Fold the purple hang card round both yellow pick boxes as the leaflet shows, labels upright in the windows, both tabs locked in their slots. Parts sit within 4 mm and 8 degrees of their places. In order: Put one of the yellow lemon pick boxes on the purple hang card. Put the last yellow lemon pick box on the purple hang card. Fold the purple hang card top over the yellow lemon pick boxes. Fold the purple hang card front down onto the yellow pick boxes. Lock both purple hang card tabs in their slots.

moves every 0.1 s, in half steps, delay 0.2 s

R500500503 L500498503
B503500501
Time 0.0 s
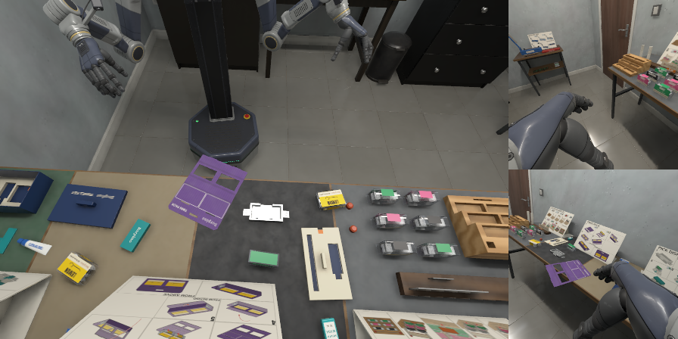C561 R392631403548587489526475407096t515488623i521606624m504606625r487607622l472604602e367653479 L586638447497585448402508518096t515512623i521394624m504394625r487393622l472396602e520656509

B510501503
B520503506
B530504508
B538505510
B545506513
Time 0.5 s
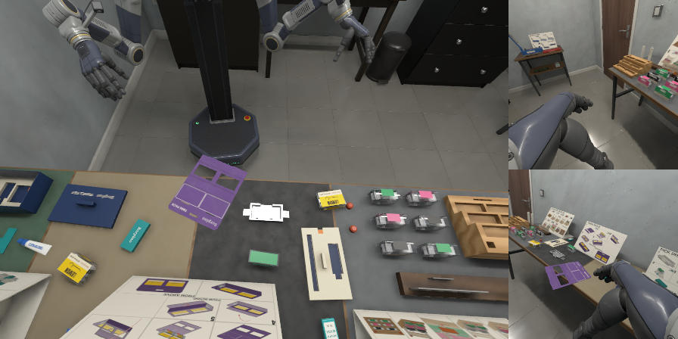C561 R395630397548587490527474407096t515488623i521606624m504606625r487607622l472604602e368653475 L588638444498585447402508517096t515512623i521394624m504394625r487393622l472396602e521656505

R500500497 B551507515
B555507516
L500500500 B557507516
B558508516
B557508516
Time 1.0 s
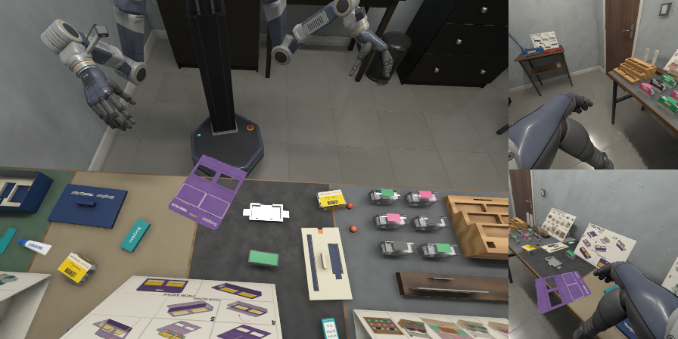C561 R410631368548587493532475409096t515488623i521606624m504606625r487607622l472604602e378653446 L600638424501585448401508512096t515512623i521394624m504394625r487393622l472396602e529656484

B555507516
B550506514
B543506512
B536505510
B527503508
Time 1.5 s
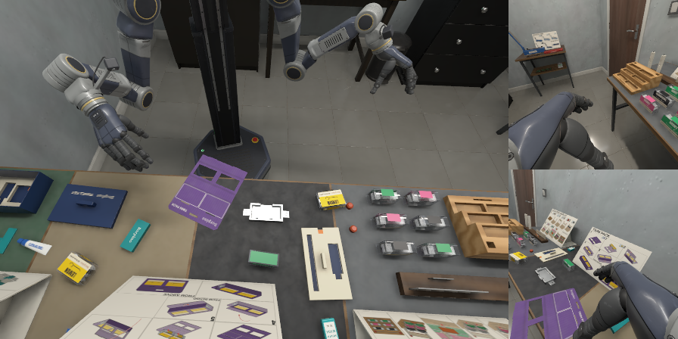C561 R428631337548587496537475411096t515488623i521606624m504606625r487607622l472604602e392653413 L614639404503585448400508506096t515512623i521394624m504394625r487393622l472396602e540656460

B518502505
B508501502
hold
hold
hold
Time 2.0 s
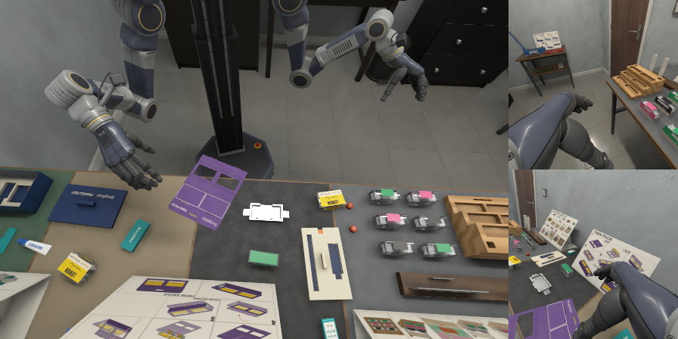C561 R434631326548587497539475411096t515488623i521606624m504606625r487607622l472604602e398653399 L620638398505585448400508504096t515512623i521394624m504394625r487393622l472396602e545656450

Ri501500500r500495501
Rm501500500r500472499l501485506
Ri502500500m502500500r501440477l505454502
Rr502441452l507436478
Rr504465447l506452454
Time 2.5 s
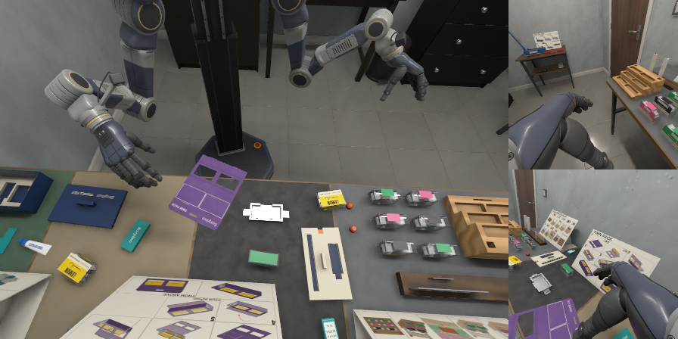C561 R434631327548587497539475411096t515488623i522605624m504606625r487589622l472596606e398653399 L619638398505585448400508504096t515512623i521394624m504394625r487393622l472396602e545656450

Rr503491467
Rr500500488l501499477
Rl500501493
R511502501t500506501i501492501m500493500r500500498l500501496
R540506502t500510501m500490500
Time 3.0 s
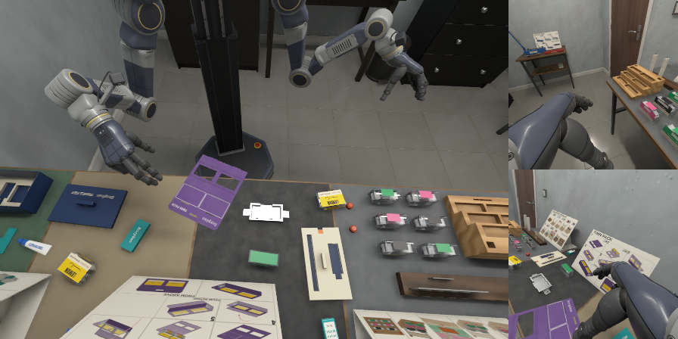C561 R434631327549587497539475411096t515488623i523606624m506606625r490540568l479539562e398653399 L619638398505585448400508504096t515512623i521394624m504394625r487393622l472396602e545656450

R574510503t500508501i500493501m500495500r500500499
R599516503t500505500i500497500m500495500
R615520504501502502500t500506501i500496500
R621520504503504500500t500501500i500499500m500499500
R621522504503504500500t500499500m501499500
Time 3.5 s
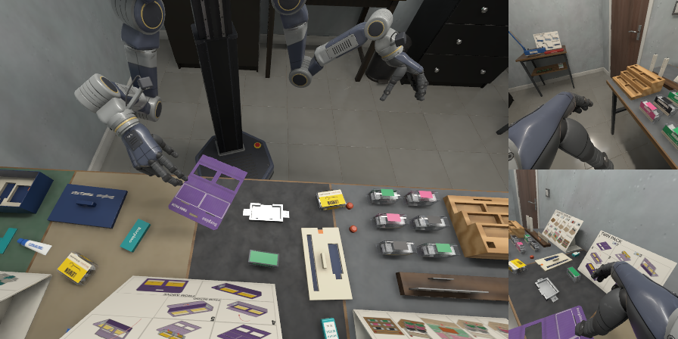C561 R452634327548588497539476411084t515498624i524596626m506598625r490540566l478539559e403655399 L619638398505585448400508504096t515512623i521394624m504394625r487393622l472396602e545656450

R619524503503504500500
R621522502503504500500e519490462
R621524502506506501500
R621526502507506502500
R621526502507506502500
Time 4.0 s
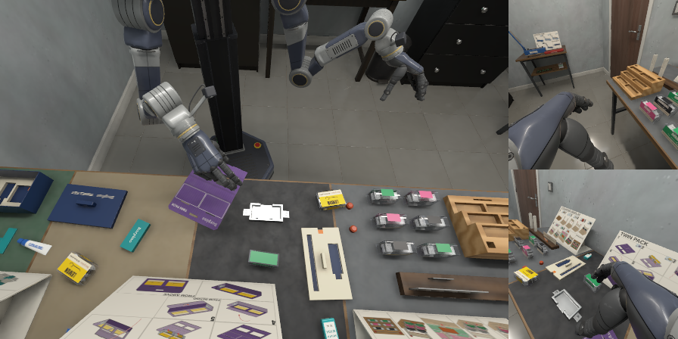C561 R486640328547588499536480409083t515498624i524596626m507596625r490540566l478539559e410654394 L619638398505585448400508504096t515512623i521394624m504394625r487393622l472396602e545656450

R621528502506508501500
R619530503508510501500
R618532501510510503500e569464448
R617534500510510503500e577458455
R617538500510512503500e586458468
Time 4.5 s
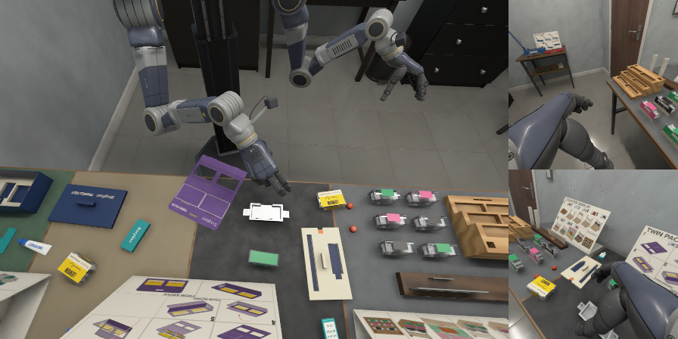C561 R520649328545589503530488405083t515498624i524596626m507596625r490540566l478539559e423648379 L619638398505585448400508504096t515512623i521394624m504394625r487393622l472396602e545656450

R614542499512512503500e592454478
R610548500512512503500e595452489
R600554501511512501500e592452501
R581560500508510501500
R551558500506506501500
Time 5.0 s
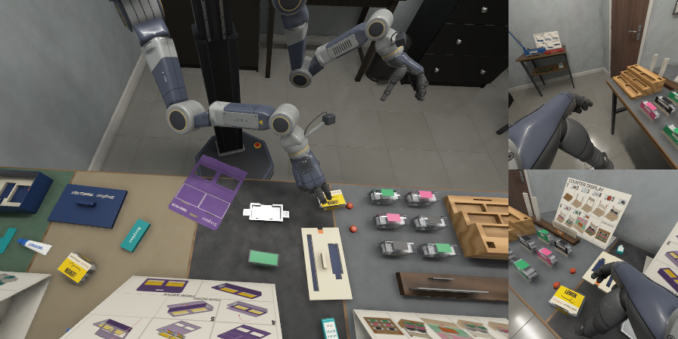C561 R552661329542590509521500402083t515498624i524596626m507596625r490540566l478539559e447635371 L620639398505585448400508504096t515512623i521394624m504394625r487393622l472396602e545656450

R524546499
R505522496
hold
hold
R497498500500502500500
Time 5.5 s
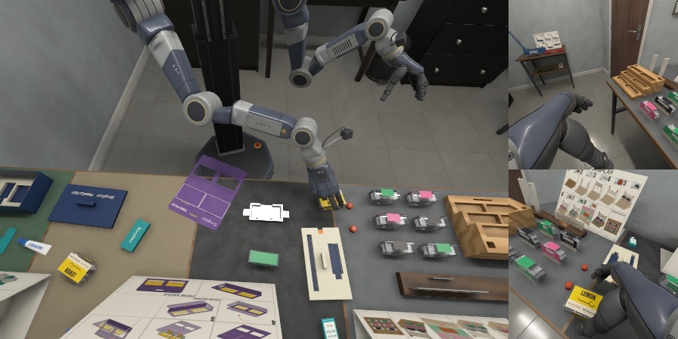C561 R562673329541590511518503402083t515498624i524596626m507596625r490540566l478539559e460629374 L619638398505585448400508504096t515512623i521394624m504394625r487393622l472396602e545656450

hold
hold
R497498502
R497500502t500502500i500498500m500498500
R502516499t500505500i500496500m500495500
R508536497499498498500i500496500
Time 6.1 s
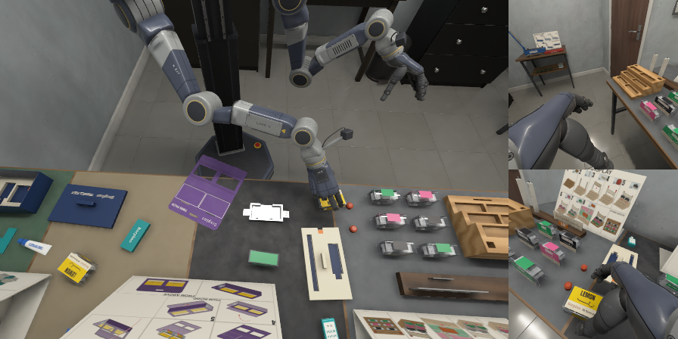C561 R562673329542590510517503402083t515498624i524596626m507596625r490540566l478539559e460629374 L619638398505585448400508504096t515512623i521394624m504394625r487393622l472396602e545656450

R509544498t500505500i500496500m500495500
R504546499t500505500i500496500m500495500
R500536500t500505500i500496500m500495500
R498526501t500504500i500496500m500495500
R497518502t500504500i500496500m500495500
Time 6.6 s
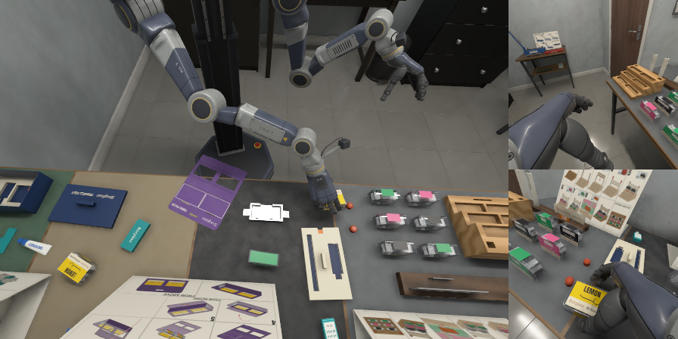C561 R564684328542590511518503402069t515505624i524590626m507588625r490540566l478539559e463629376 L620638398505585448400508504096t515512623i521394624m504394625r487393622l472396602e545656450

R497510502t500504500i500496500m500495500
R498504501t500504500i500495500m500495500
R498502501t500499500i500495500m499500500
Rt500499500i500495500
Rt500502500i500499500m500499500
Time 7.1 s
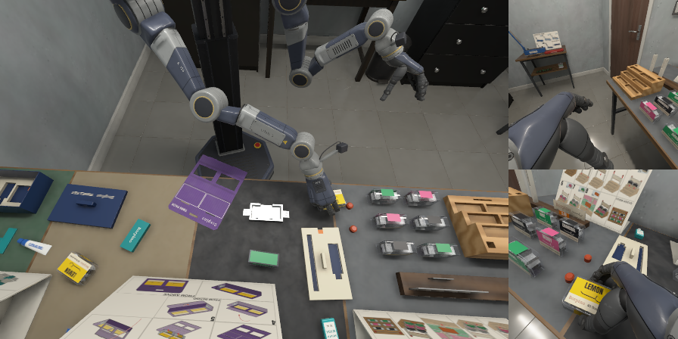C561 R564687328542590510518503402059t515509624i524583626m507583625r490540566l478539559e465629377 L619638398505585448400508504096t515512623i521394624m504394625r487393622l472396602e545656450

Rt500509500i500498500m500495500r500500499l501500499
R496496501t501515499i499496500m500493499r500500497l501500497
R493482501t501516499i499494500m500493499
R487466500t501516498i499492499m500492498r500500497
R466448502m500491498r500500497l500500498
R439438500500502500500i500492499l501500498e434532478
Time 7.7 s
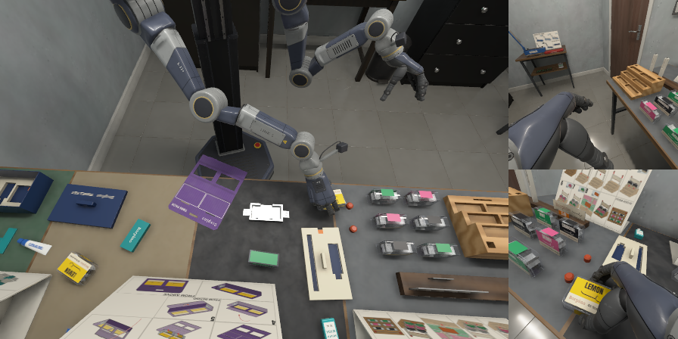C561 R564686328542590510518503402057t515511624i523582626m506582626r490540564l479539557e464629377 L620639398504585448400508504096t515512623i521394624m504394625r487393622l472396602e545656450

R412442498500508500500r500500497l501501498e424538484
R395454499500512500500r500500497l500501498
R385466499500516500500
R382476499501520502500r500501497l500500498
R381486497503520500500
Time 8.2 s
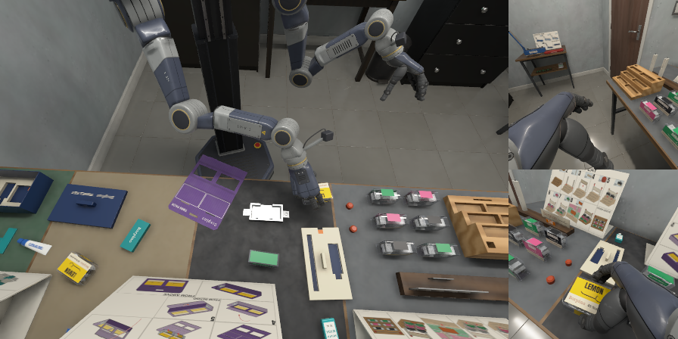C561 R546672327543590507512502401056t515510624i524582625m506582625r490540560l479540554e446639374 L619638398505585448400508504096t515512623i521394624m504394625r487393622l472396602e545656450

R381492497502520499500l500501498e432540540
R379498498500522500500e437536549
R379502498501524502500r499501499e446534558
R379506498501524502500
R379510498501522502500
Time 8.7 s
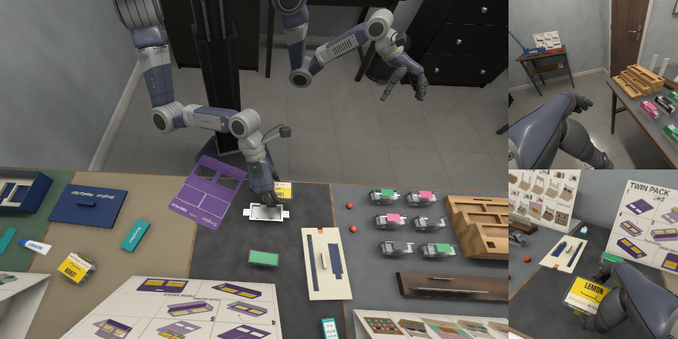C561 R514668326544590499493503400056t515510624i524582625m506582625r491541557l478541551e426651385 L619638398504585448400508504096t515512623i521394624m504394625r487393622l472396602e545656450

R381516497500522500500r500502499
R381520497498524501500
R386526498500522503500
R395534499501520502500
R419540500500514500500
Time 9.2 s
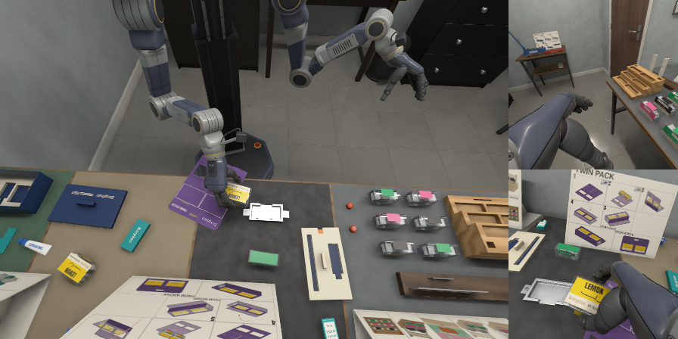C561 R481672324542590490471503404056t515510624i524582625m506582625r490543556l478541551e417659407 L619638398505585448400508504096t515512623i521394624m504394625r487393622l472396602e545656450

R449540500500508500500
R474526500
R491510502
R496500501
hold
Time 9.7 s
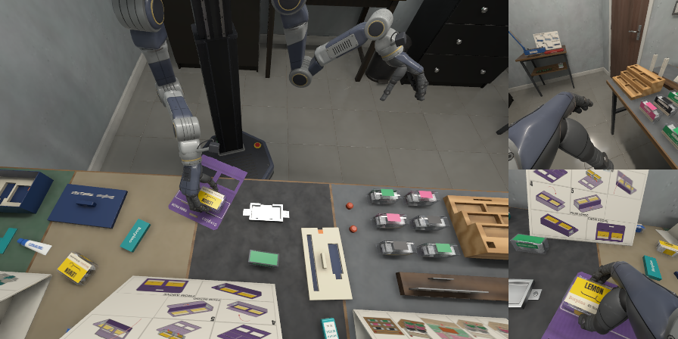C561 R463681324541590486461503408056t515510624i524582625m506582625r490543556l478541551e418660423 L619638398505585448400508504096t515512623i521394624m504394625r487393622l472396602e545656450

R498498501
R506506495
R514516489497502500500
R511522491
R504522499
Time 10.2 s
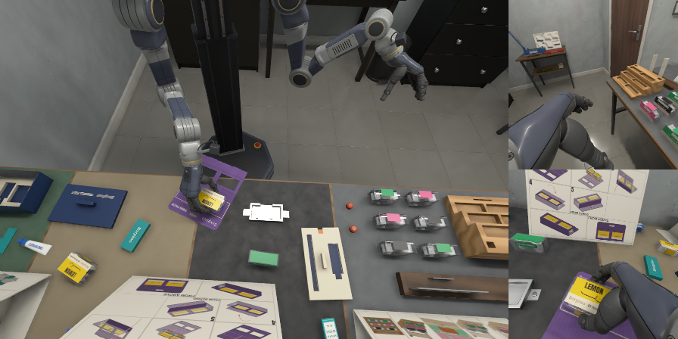C561 R463682323541590485460503408056t515510624i524582625m506582625r490543556l478541551e418660422 L619638398505585448400508504096t515512623i521394624m504394625r487393622l472396602e545656450

R500516503
R500510503
R498504501
hold
hold
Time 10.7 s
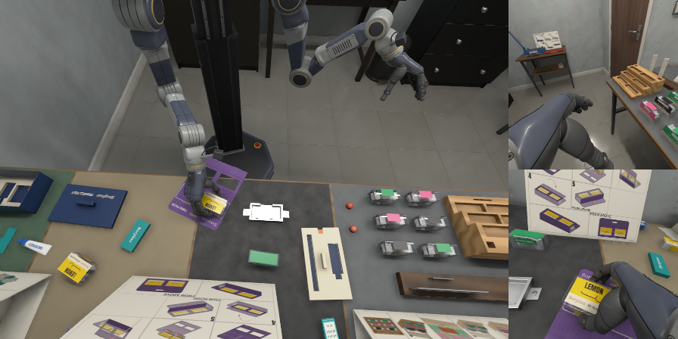C561 R465687322541590484460502408056t515510624i524581625m506582625r490543556l478541551e418660422 L619638398505585448400508504096t515512623i521394624m504394625r487393622l472396602e545656450

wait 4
Rt500509500i500496500m500495500 L468506492500502500500t500494501i500506501m500507500r500507500l500505503
R496498501t500502500i500499500m500499500 L437514481502504499500t500489501i500512501m500512500r500512500l500509505
R496496501t500499500i500501500m500501500 L413522467503512498500t500488501i500513501m500512500r500512500
R497492502t500498500i500503500m500503500 L401528455503520495500t500487500i500512500m500512500r500512500l501510504
R498478501t500497500i500504500m500504500 L400534447507534492500t500488500i500511500m500512500r500512500l501510503
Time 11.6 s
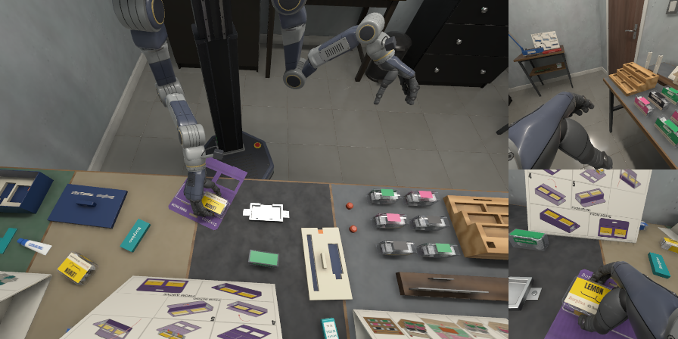C561 R464687322540590484460502408058t515509624i524582625m506582626r490543556l478541551e418660422 L611641395504586448401508507086t515504624i521404626m504402625r487402622l472402606e539658450

R496464498t500494500i500506500m500506500r500499501l500499501 L403538441510546490500t500488500i500511500m500512500r500512500l501509502
R480452490t500489500i500512500m500512500r500499502l501498503 L412540440509554485500t500487500i500511500m500512500r500512500l500513501
R456444479t500491500i500510500r500498506l501498505 L420538443508560484500t500489500i500511500m500512500r500512500l500512500
R425448462t500495500r500499504 L426536451506564482500t500498500i500502500m500501500r500506500l500506500
R403460451r500497504 L434536458502564480500t501487498i500507499m500504499r500505500l500504500
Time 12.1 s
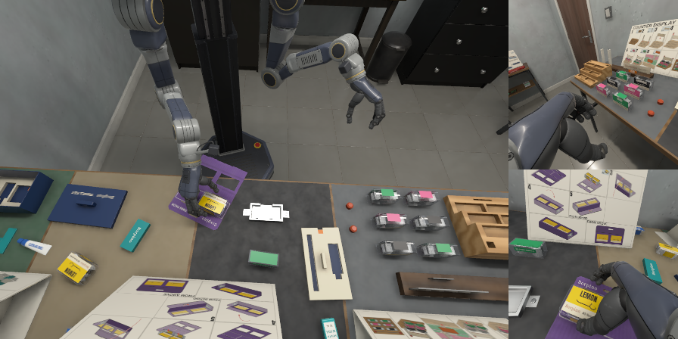C561 R461678320541590484460502408077t515500624i524592626m506592626r490542557l479540553e418660420 L584651379494589456412516546050t515486624i521421626m504420625r488420622l473419610e519660451

R392470447r500498503l500500502 L439536464500562480500t500498500i500503500m500503500r500502500
R388478445r500499503e473494453 L441534470498562481500t500497500i500503500l500502500
R390484444500502500500r500500502l500500502 L441534477496564482500t500492498i500506499m500503499
R390488444r500500502l500500502 L441534483494564482500t500501500i500499500m500501500
R390492444r500500502 L440536489491564482500i500499500
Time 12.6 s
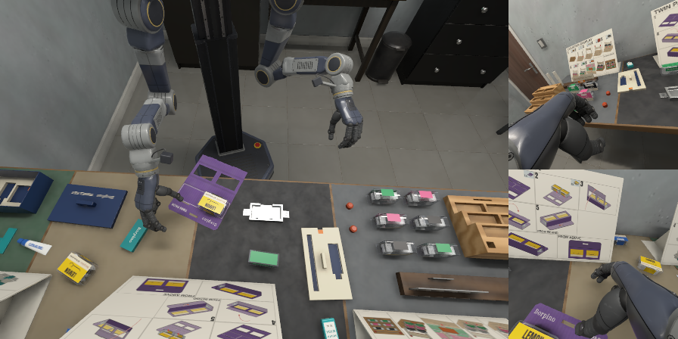C561 R434669306541590485460502408084t515498624i524596625m506596626r490539563l479539557e414659409 L566661369486592464458528587036t515478624i521427625m504427625r488427622l473425609e512659453

R387494444 L438538493489562483500m500499501
R388496445500502500500r500501501 L435540498486562486500
R390498444 L430544502484564487500
R390502444500502503500e449462448 L425550508483564488500
R390504444e448456450 L421558516483562491500
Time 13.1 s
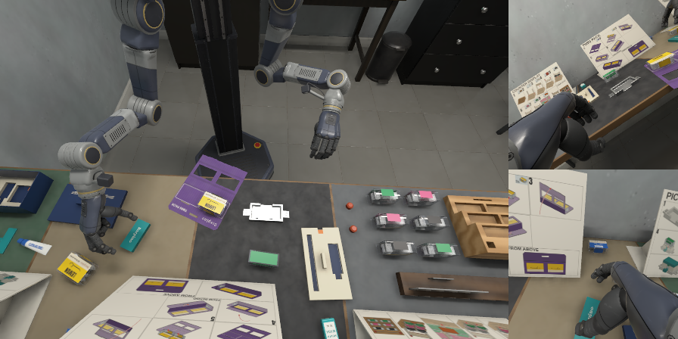C561 R403668290541590485459503409084t515498624i524596625m506596626r490540566l478539559e404653394 L548672366479591465519539590037t515479624i521427625m504427625r488427622l473425609e512659453

R392506447498502501500e452452449 L419566523485552494500
R400510451l500500501 L425572524489538496500e469494506
R421516461 L446566519494520499500
R445518472 L473554514
R474512487 L489532509
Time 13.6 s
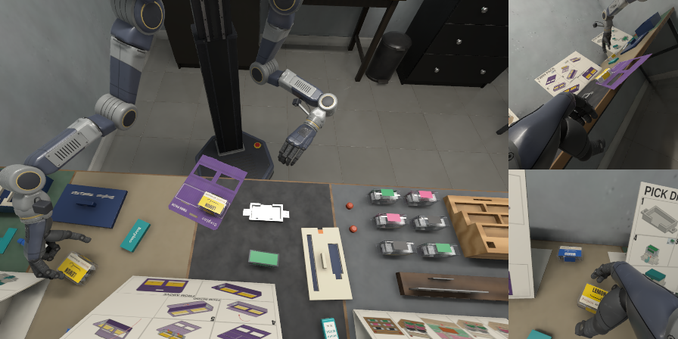C561 R374670274541590485459503409084t515498624i524596625m506596626r490540566l478539559e390641380 L527690370469588465559547566037t515479624i521427625m504427625r488427622l473425609e508658455

hold
hold
R502498503500502500500
hold
hold
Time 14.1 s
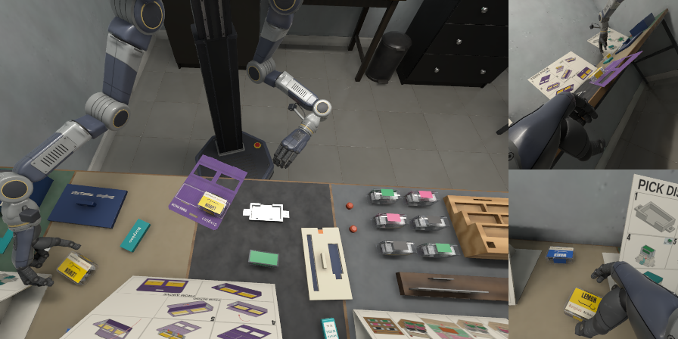C561 R369672272540590484458503409084t515498624i524596625m506596626r490540566l478539560e388636375 L524695371468588465560547565037t515479624i521427625m504427625r488427622l473425609e504657456

hold
hold
R504496502 L504498502
R505496503
L502500503
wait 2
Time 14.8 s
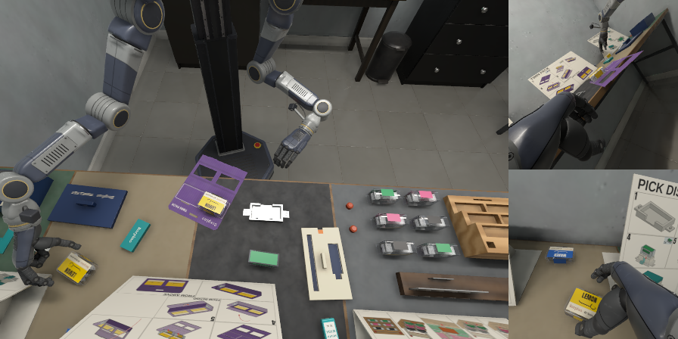C561 R369672272540590484458503410084t515498624i524596625m506596626r490540566l478539560e388636376 L525695371468588465560547565037t515479624i521427625m504427625r488427622l473425609e505657455

hold
R500518500t500505500i500495500m500496500
R502540499500498503500
R502548499t500505500i500495500m500495500
R502546499t500505500i500495500m500495500
R501536502500500500500t500505500i500495500m500495500
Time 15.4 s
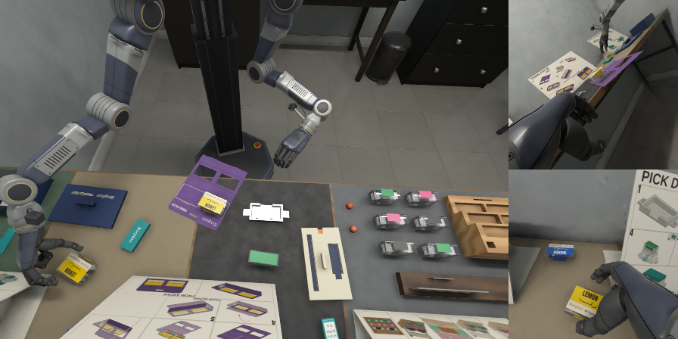C561 R369677271540590485458503409077t515501624i524592625m506593626r490540566l478539560e388636375 L525695372468588465560547565037t515479624i521427625m504427625r488427622l473425609e505657455

R502526503i500495500m500495500
R501516502t500504500i500495500m500495500
R501508502t500504500i500495500m500495500
R500502503t500504500i500495500m500495500
R501500504t500504500i500495500m500495500
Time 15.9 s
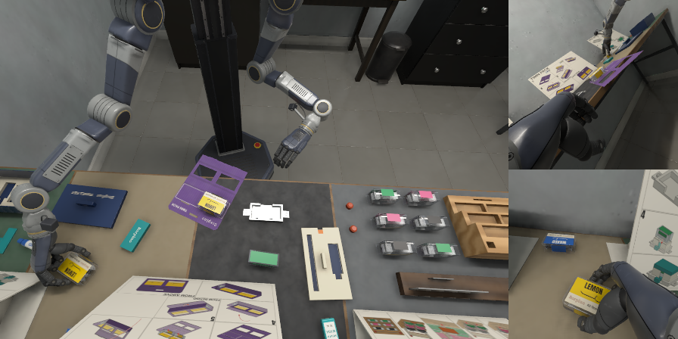C561 R369687271540591485459503409064t515507624i524585625m506586626r490540566l478539560e389636374 L525695371468588465560547565037t515479624i521427625m504427625r488427622l473425609e505657455

R501500504t500499500i499500500m500495500
Rt500505500i499498500m500498499l501500499
R501498502t500511500i499496500m500496499r500500497l501500497
R502494503t500517499i500493500m500495499
R507476505m500494499r500500497
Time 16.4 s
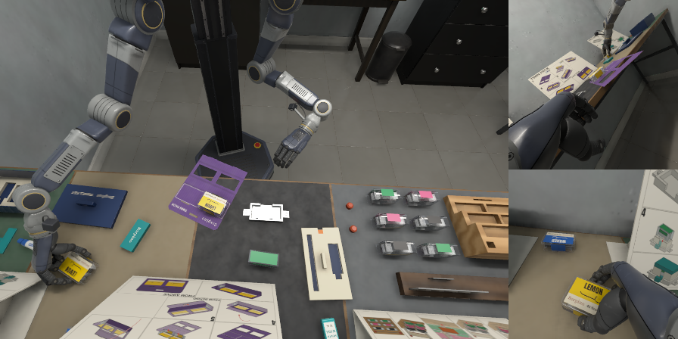C561 R369687271540591485458503409058t516508624i523582625m506582625r490540566l479539559e390636374 L525695372468588465560547565037t515479624i521427625m504427625r488427622l473425609e505657455

R511458511i500492499m500493498r500500497l501500497
R532440528m500492498
R555430548r500500497
R575438563500498500500r500500497l500500498
R588452573
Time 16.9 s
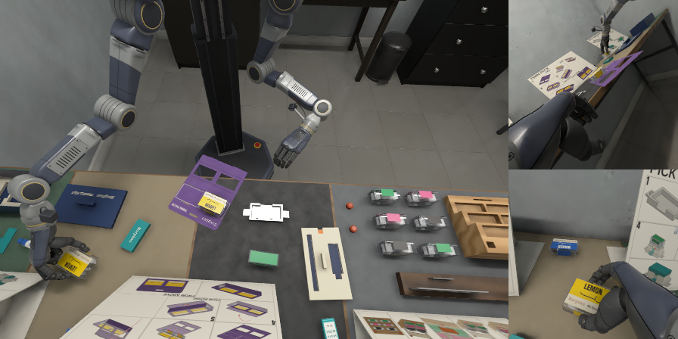C561 R374678275539591485458503409056t515510625i524581625m507582625r491540561l479539555e391640378 L525695371468588466560547565037t515479624i521427625m504427625r488427622l473425609e505657455

R596468580e537544563
R597478581502498499500t501515498m499493499r499501498l500501498
R598484583502496499500
R600490582
R600498582
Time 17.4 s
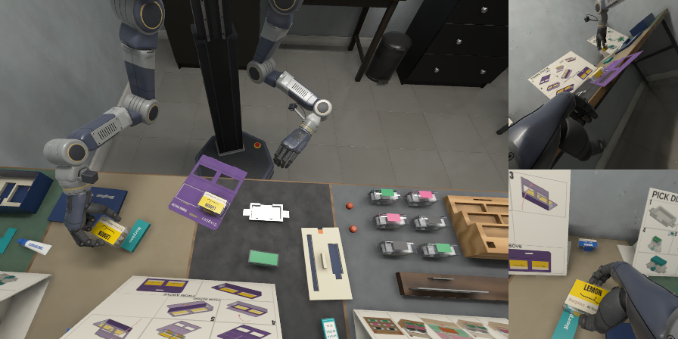C561 R398667296539591485459502409056t515510625i524581625m506582625r490540558l479540552e401653395 L525695372468588466560547565037t515479624i521427625m504427625r488427622l473425609e505657455

R598504583502496499500t502515499r500502499l500501499
R598510583
R597516581
R595526578
R584532571500498500500
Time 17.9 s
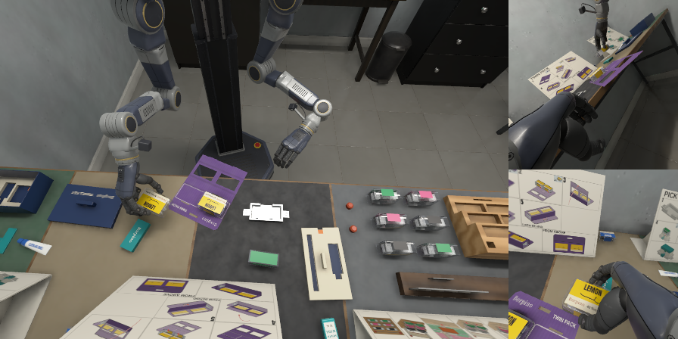C561 R425668318540591486460503408056t516510624i524581625m506581625r490542556l478541551e416659416 L525695372468588466560547565037t515479624i521427625m504427625r488427622l473425609e505657455

R562538553
R540538535
R519526518502498499500
hold
hold
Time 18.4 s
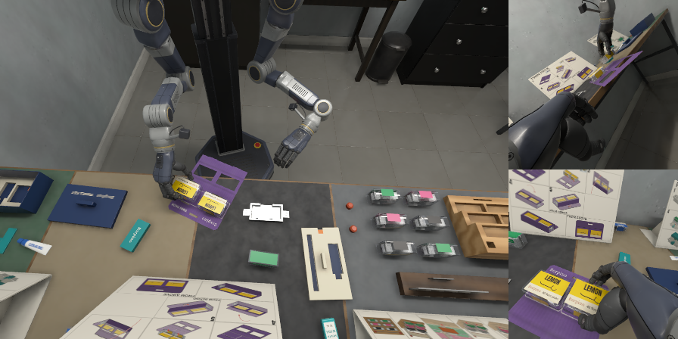C561 R442678333540591486461503408056t516510624i524581625m506581625r490542556l478541551e426657437 L525695372468588465559547565037t515479624i521427625m504427625r488427622l473425609e505657455

hold
Rt500516498r500501499
hold
R498498501
R496500501
hold
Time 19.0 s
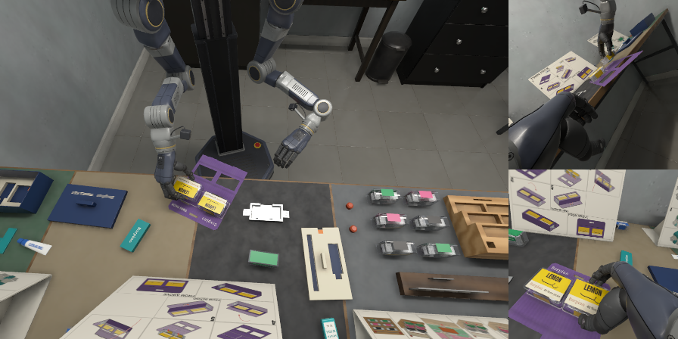C561 R442678333540591487462503408056t515510624i524581625m506581625r490543556l478541551e427657438 L525695372468588465560547565037t515479624i521427625m504427625r488427622l473425609e505657455

hold
hold
R502504499488502504500
R502510496479504509500
R502522499481504508500e524486540
